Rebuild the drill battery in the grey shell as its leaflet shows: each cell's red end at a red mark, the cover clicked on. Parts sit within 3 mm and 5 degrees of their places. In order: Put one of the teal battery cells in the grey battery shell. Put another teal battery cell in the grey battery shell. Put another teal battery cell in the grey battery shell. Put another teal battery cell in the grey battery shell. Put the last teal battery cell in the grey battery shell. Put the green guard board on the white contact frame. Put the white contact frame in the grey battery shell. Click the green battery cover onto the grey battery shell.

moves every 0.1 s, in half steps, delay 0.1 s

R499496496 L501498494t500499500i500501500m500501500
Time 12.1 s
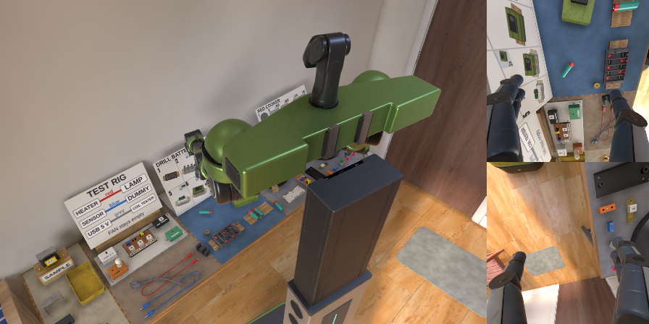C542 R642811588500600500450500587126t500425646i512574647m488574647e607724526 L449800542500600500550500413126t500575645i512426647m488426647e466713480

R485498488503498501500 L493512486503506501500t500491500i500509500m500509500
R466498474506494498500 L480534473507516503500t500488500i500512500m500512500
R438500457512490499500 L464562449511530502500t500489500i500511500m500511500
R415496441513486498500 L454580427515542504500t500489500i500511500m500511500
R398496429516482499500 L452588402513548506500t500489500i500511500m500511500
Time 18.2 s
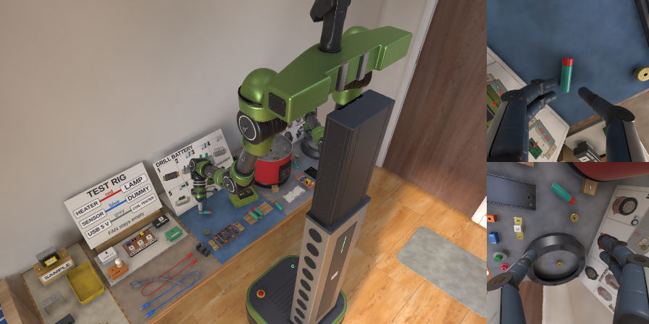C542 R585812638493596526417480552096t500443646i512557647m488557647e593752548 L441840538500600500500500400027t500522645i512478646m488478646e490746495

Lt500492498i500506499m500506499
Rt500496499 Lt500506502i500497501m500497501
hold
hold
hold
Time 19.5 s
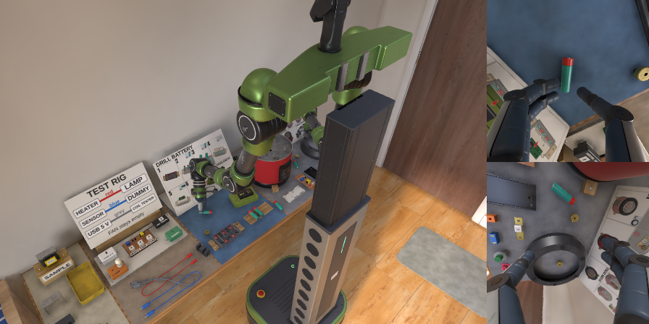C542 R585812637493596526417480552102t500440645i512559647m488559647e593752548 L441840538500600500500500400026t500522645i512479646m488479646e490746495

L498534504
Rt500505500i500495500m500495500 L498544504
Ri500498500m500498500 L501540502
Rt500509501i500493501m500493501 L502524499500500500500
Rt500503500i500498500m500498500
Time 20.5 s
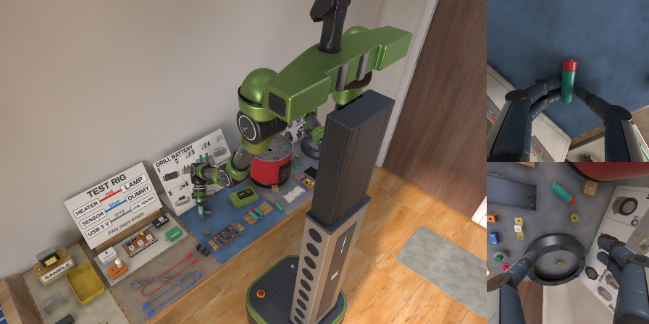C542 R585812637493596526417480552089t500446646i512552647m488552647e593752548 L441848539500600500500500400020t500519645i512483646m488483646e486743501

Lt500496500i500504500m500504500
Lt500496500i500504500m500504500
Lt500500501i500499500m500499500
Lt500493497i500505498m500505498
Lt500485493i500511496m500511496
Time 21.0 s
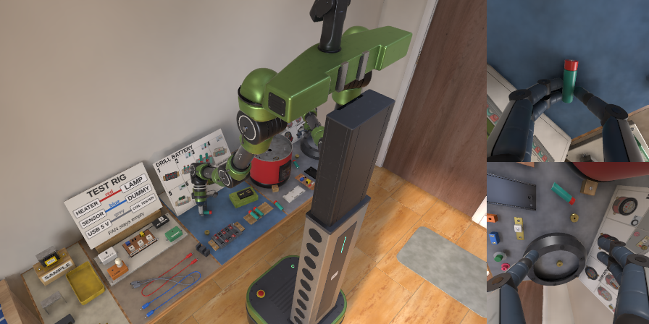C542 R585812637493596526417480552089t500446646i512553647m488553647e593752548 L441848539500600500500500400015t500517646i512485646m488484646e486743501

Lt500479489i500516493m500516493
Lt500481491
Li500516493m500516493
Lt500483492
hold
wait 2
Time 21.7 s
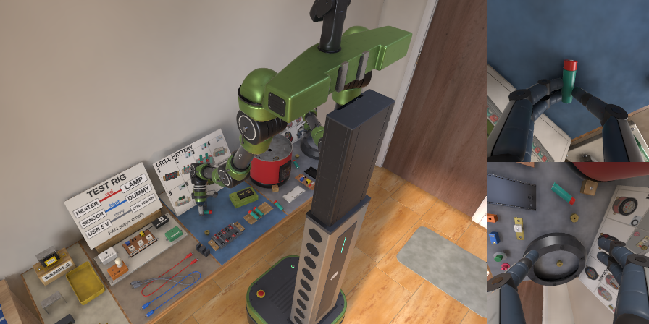C542 R585812637493596526417480552089t500446646i512553647m488553647e593752548 L441848539500600500500500400012t500514644i512485646m488485646e486743501

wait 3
Rt500508500i500492500m500492500 L503472493500496500500
Rt500512500i500489500m500488500 L507448486499484503500
Rt500512500i500488500m500488500 L522446464501452504500
Rt500512500i500488500m500488500 L535462441501418509500
Rt500512500i500488500m500488500 L546480421506394513500
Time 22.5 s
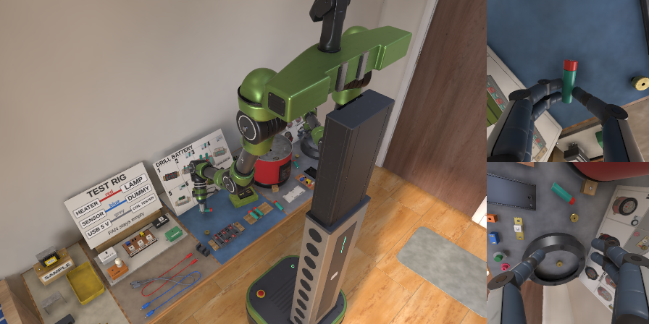C542 R585812637493596526417480552064t500459646i512540647m488540647e593752548 L444840534497600500524501403012t500514644i512485646m488485646e492748491

Rt500512500i500488500m500488500 L549488415509384518500
Rt500512500i500488500m500488500 L551492414508380516500
Rt500511500i500488500m500488500 L551490414505380511500
Rt500506499i500495499m500495499 L550490416499378506500
Rt500503500i500497500m500497500 L549492415496378501500
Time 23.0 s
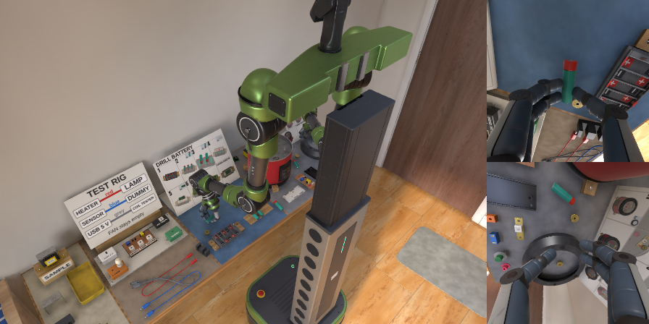C542 R585812637493596526417480552030t500476645i512524646m488523646e593752548 L455837514487599495594510467012t500514644i512485646m488485646e507752472

Rt500505499i500496499m500496499 L549492415497378502500
Rt500511497i500491498m500491498 L549492415499380506500
Rt500502500i500498500m500498500 L549492418498386508500
Rt500497501 L544494425499394510500
Rm500503501 L535504444498420508500
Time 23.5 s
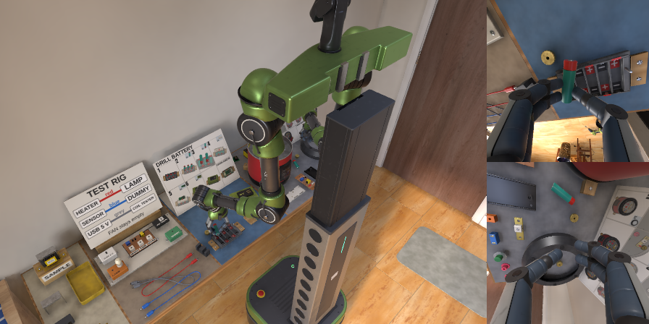C542 R585812637493596526417480552021t500481645i512519646m488519646e593752548 L464836498492599485589514544012t500514644i512485646m488485646e526751461

L523516463499448506500
L511516481499474503500
hold
hold
hold
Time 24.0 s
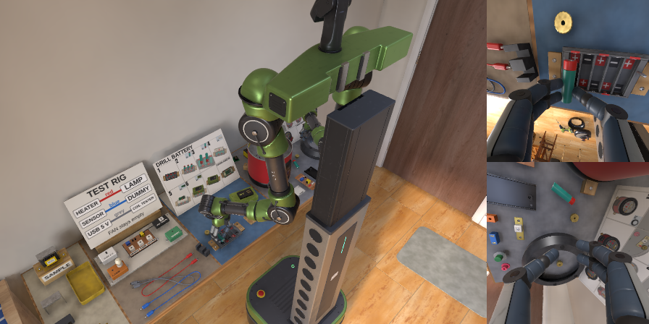C542 R585812637493596526417480552025t500478645i512520646m488520646e593752548 L467838493493598483575516564012t500514644i512485646m488485646e532749460

L502500499
hold
Lt500484493i500517493m500517493
hold
hold
L501512502501500502500
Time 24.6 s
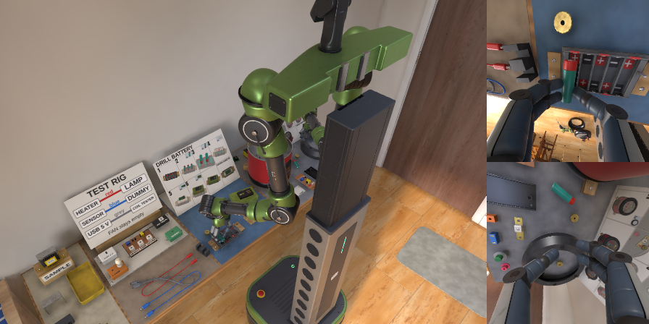C542 R585812637493596526417480552025t500478645i512521646m488520646e593752548 L467839493493598483576516563012t500514644i512486646m488485646e532749460

L502522506
L502528506
L502524503
L498516501
L498510501
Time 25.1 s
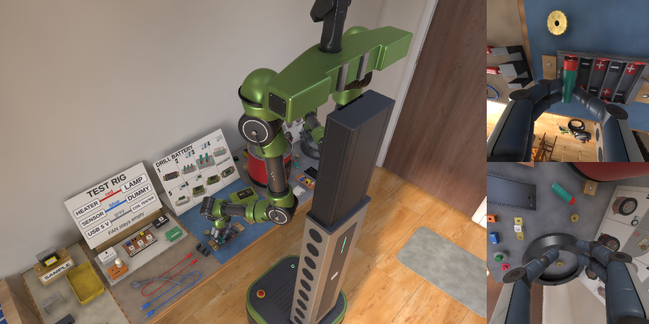C542 R585812637493596526417480552025t500478645i512521646m488520646e593752548 L467844494493598483575516564012t500514644i512486646m488485646e530750461

L497506502
L500506500t500487495i500513495m500513495
Lt500496499i500504499m500504499
Lt500501500i500499500m500499500
Lt500502500i500498500m500498500
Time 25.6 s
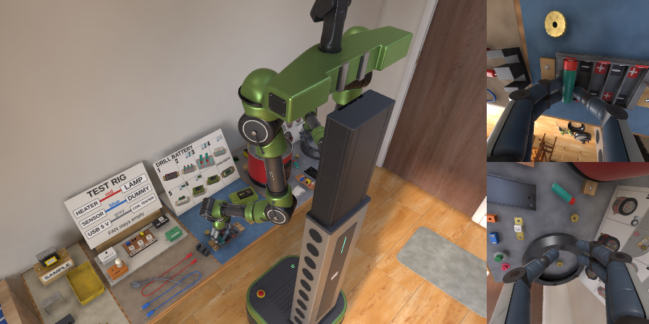C542 R585812637493596526417480552025t500478645i512520646m488520646e593752548 L467845494492598483575516564014t500516645i512485646m488485646e529750461

Lt500502500i500497500m500497500
hold
Lt500502500i500498500m500498500
Lt500502500i500498500m500498500
Lt500502500
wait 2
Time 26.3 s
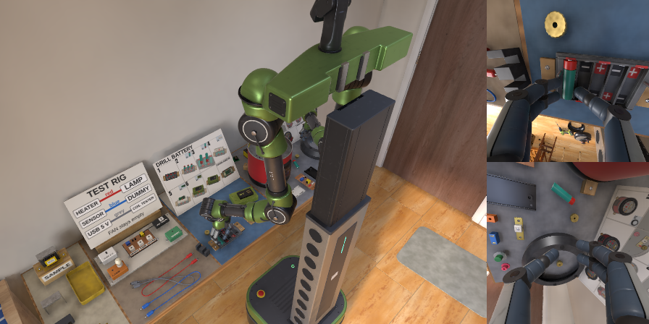C542 R585812637493596526417480552025t500478645i512520646m488520646e593752548 L467845494493598483575516564022t500520645i512481646m488481646e529750461

hold
L506472501500506500500
L511448505500518500500
L527448518501552497500
L540468531501586494500
L553488540503612493500
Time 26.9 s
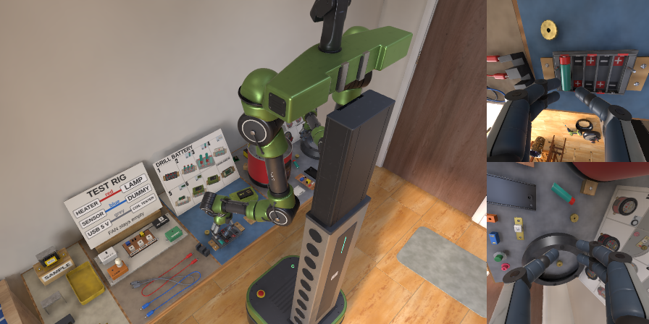C542 R585812637493596526417480552025t500478645i512521646m488520646e593752548 L471837497490598486590515542022t500520645i512481646m488481646e531749458

L556494545503622491500
L557496546503624491500
L557496546502624492500
L559498545501624494500
L559498545502624496500
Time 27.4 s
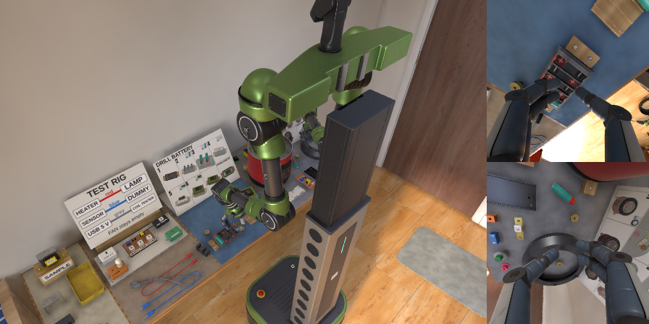C542 R585812637493596526417480552025t500478645i512521646m488520646e593752548 L483836508487599499587511452022t500520645i512481646m488481646e524750452

L557498546503624498500
L557496546503624498500
L557496546501624497500
L556496545496624498500
L556496545492624498500
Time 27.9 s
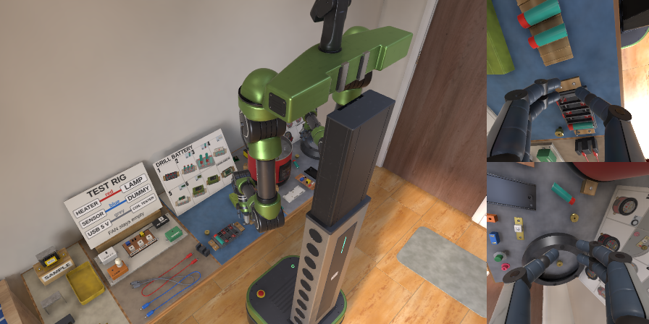C542 R585812637493596526417480552025t500478645i512521646m488520646e593752548 L495836518493599509512510401022t500520645i512481646m488481646e515750451

L555496547487624499500
L555496547484618498500
L550498543484608498500
L540508531487582499500
L526518521493556500500
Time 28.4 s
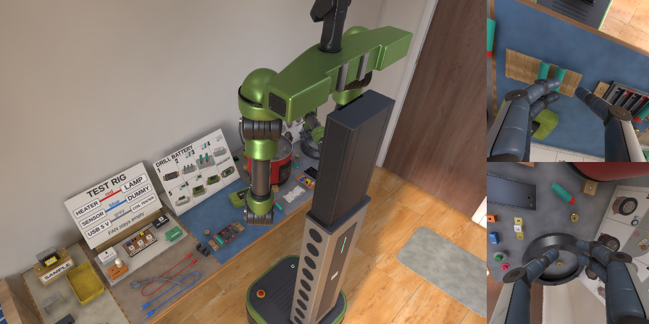C542 R585812638493596526417480552025t500478645i512521646m488520646e593752548 L507836528499600501433500426022t500520645i512481646m488481646e510752459

L514518507497528499500
L507510503
hold
hold
hold
hold
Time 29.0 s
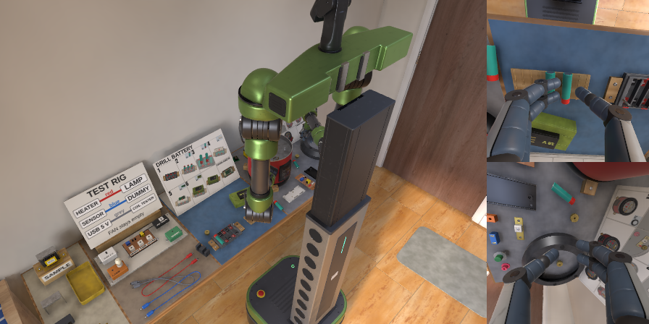C542 R585812637493596526417480552025t500478645i512521646m488520646e593752548 L509838529500600500425500434022t500520645i512481646m488481646e510752461

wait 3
L498518497
L496536498
L497544499
L498540501
L500526500
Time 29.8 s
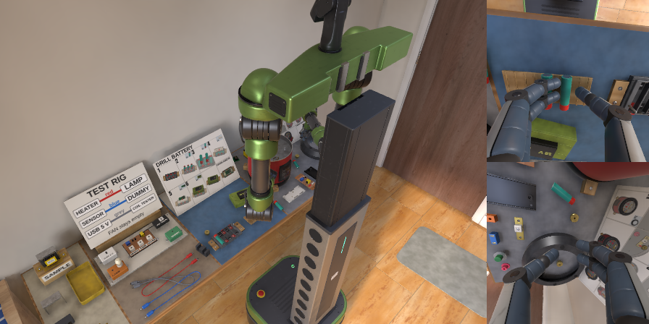C542 R585812637493596526417480552025t500478645i512521646m488520646e593752548 L508845530500600500425500434022t500520645i512481646m488481646e510752464

L501512497
Lt500500501i500498501m500498501
Lt500497500i500502501m500502501
Lt500496500
L501502497500502500500t500495500i500503501m500503501
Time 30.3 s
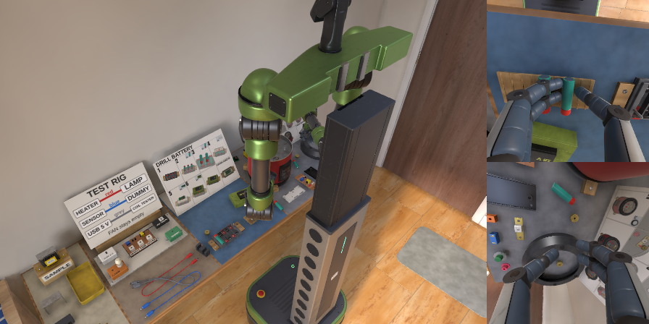C542 R585812637493596526417480552025t500478645i512521646m488520646e593752548 L508846530500600500425500434016t500518645i512485646m488485646e510752464

Lt500498501i500500501m500500501
Lt500494497i500504498m500504498
L501502497t500486493i500510495m500510495
Lt500480490i500515493m500515493
Lt500482491
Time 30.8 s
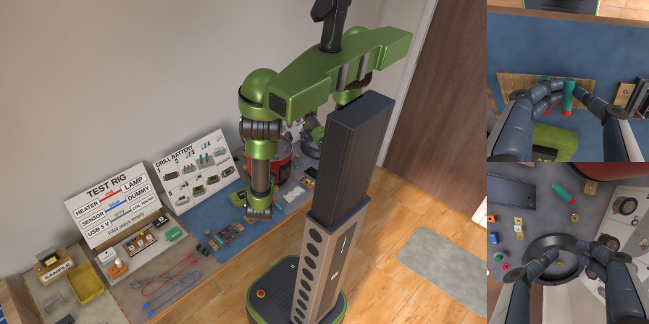C542 R585812637493596526417480552025t500478645i512521646m488520646e593752548 L508846530500600500424500435012t500515644i512486645m488486645e510752464

Li500515494
Lt500483492m500515494
hold
hold
L496474493
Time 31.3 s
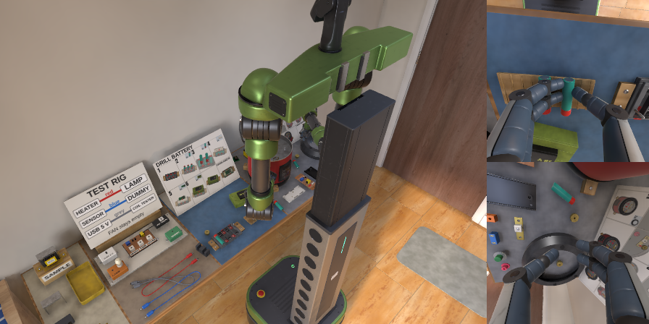C542 R585812637493596526417480552025t500478645i512521646m488520646e593752548 L508846530500600500424500435011t500514644i512486645m488486645e510752464

L485450484499500498500
L454446456498500497500t500487495
L421462428497498495500t500494498i500506498m500506498
L398478404496498493500t500494498i500506499m500506499
L403486411496500493500t500507506i500496505m500496505
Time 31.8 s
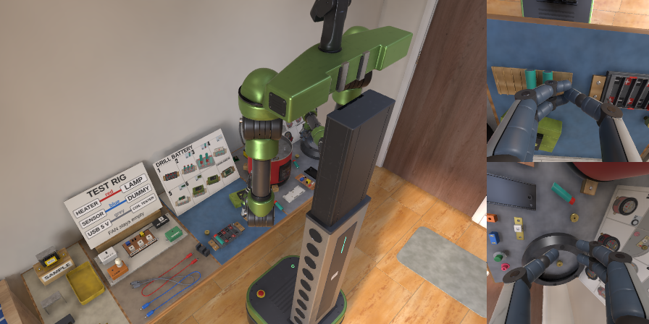C542 R585812637493596526417480552025t500478645i512521646m488520646e593752548 L497838520504600499425502434000t500503640i512496643m488496643e512751452

L439492440t500507506i500497504m500497504
Lt500504505i500499503m500499503
Lt500499502i500502501m500502501
L500500500t500499499i500502499m500502499
L502500499500500500500t500491496i500508497m500508497
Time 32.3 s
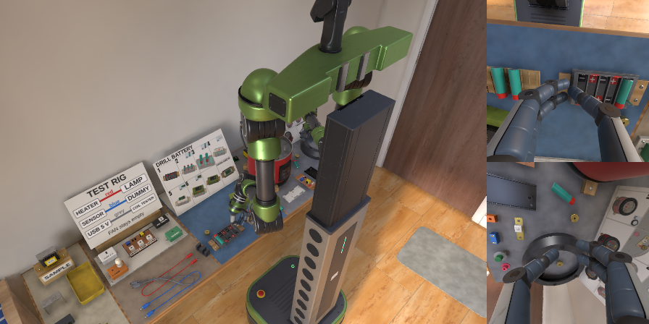C542 R585812637493596526417480552025t500478645i512521646m488520646e593752548 L489837512505600497424502435000t500507645i512495647m488495647e516749447

L512498507t500494496i500505497m500505497
L528496520501500502500t500503500i500496500m500496500
L546494541503500505500t500513501i500487501m500487501
L565494558502500506500t500514502i500485501m500485501
L576494567503500505500t500511501
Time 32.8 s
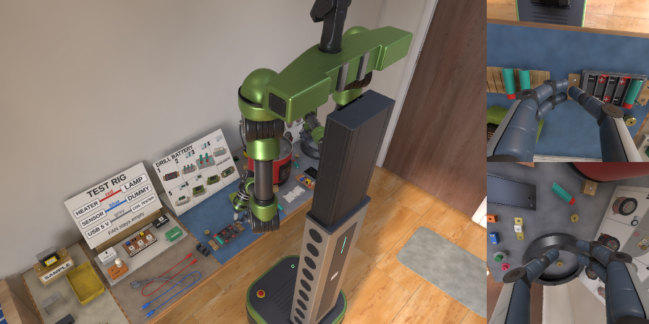C542 R585812637493596526417480552025t500478645i512521646m488520646e593752548 L495836518503600498424501435011t500515645i512487646m488487646e512750450

L577494566503500505500
L563502555
L542514535501500502500
L521518517
L508512504500500500500
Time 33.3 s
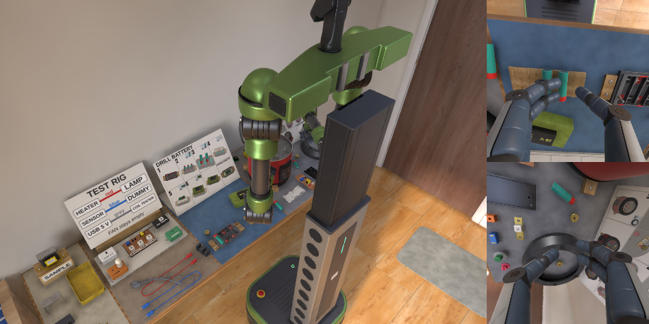C542 R585812638493596526417480552025t500478645i512521646m488520646e593752548 L508838529500600499424499435022t500520645i512481646m488481646e510752461

hold
hold
hold
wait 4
L501518497
L501534497503498501500
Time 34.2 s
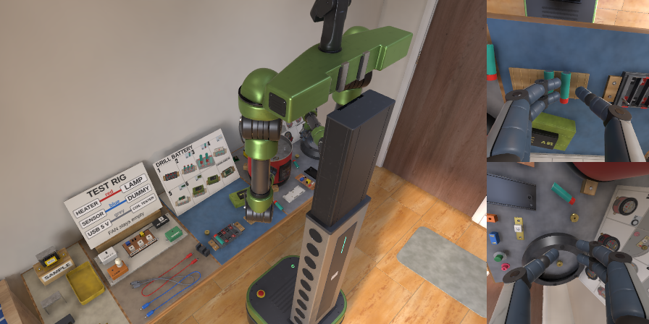C542 R585812637493596526417480552025t500478645i512521646m488520646e593752548 L508838529500600499424500435022t500520645i512481646m488481646e510752461

L502544499
L502540499
L503526501
L504514499
hold
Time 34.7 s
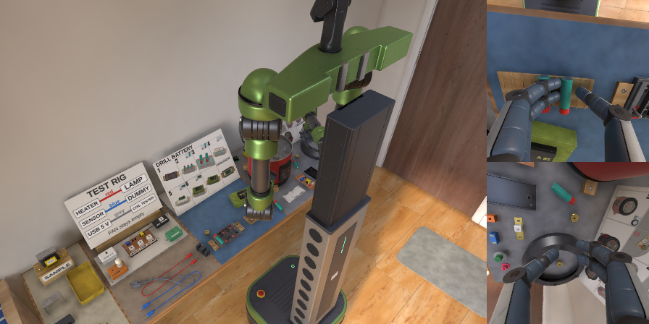C542 R585812637493596526417480552025t500478645i512521646m488520646e593752548 L508846530500600501425500434021t500520645i512483646m488483646e510752464

L503504501i500497501m500497501
Lt500496500i500501501m500501501
Li500502501m500502501
Lt500496500i500502501m500502501
Lt500499500i500498501m500498501
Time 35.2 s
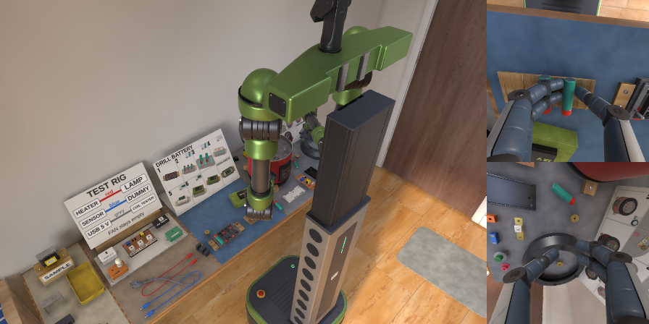C542 R585812637493596526417480552025t500478645i512521646m488520646e593752548 L508846530500600501425501434015t500518645i512486646m488486646e510752464

Lt500492497i500504499m500504499
Lt500485493i500510496m500510496
Lt500480491i500514494m500514494
Lt500482492i500515494m500515494
Li500516493m500516493
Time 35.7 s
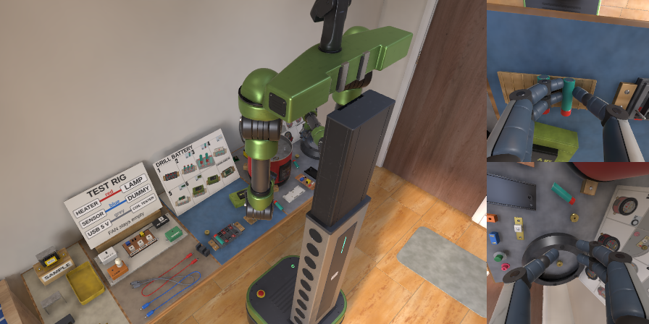C542 R585812637493596526417480552025t500478645i512521646m488520646e593752548 L508846530500600501425500434012t500514644i512486646m488486646e510752465

hold
hold
L494474492
L485450481499500498500
L454444456498500497500
